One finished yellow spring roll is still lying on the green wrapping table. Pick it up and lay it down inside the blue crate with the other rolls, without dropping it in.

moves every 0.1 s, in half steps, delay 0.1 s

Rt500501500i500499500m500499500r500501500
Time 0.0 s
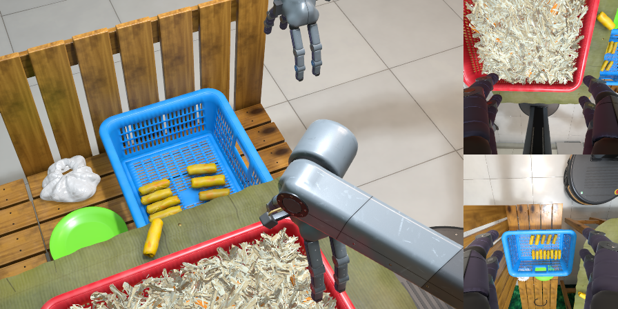C552 R540770542500600500541500409151t522413676i522587676m478587676r478413676e635667572 L536747391500600500459500591151t522588676i522412676m478412676r478588676e623697332

R493502493497498500500t500509500i500491500m500491500r500509500
R482506480493494500500t500512500i500488500m500488500r500512500
R466514462487488501500t500511500i500489500m500489500r500511500
R448524442479480502500t500508499i500490499m500490499r500510499
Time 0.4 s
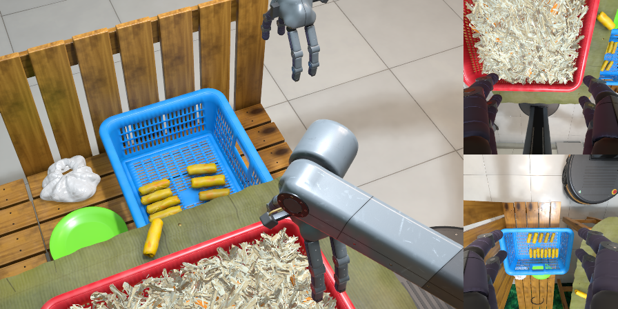C552 R536771537500600494545495411132t522424676i522575676m478575676r478425676e631670574 L537747391500600500459500591151t522588676i522412676m478412676r478588676e623697332

R438526432475478504500t500505500i500489500m500489500r500511500
R435526428477478506500t500505500i500489500m500489500r500511500
R435524425478478507500t500506500i500488500m500488500r500512500
R436524424478478507500t500508500i500489500m500489500r500511500
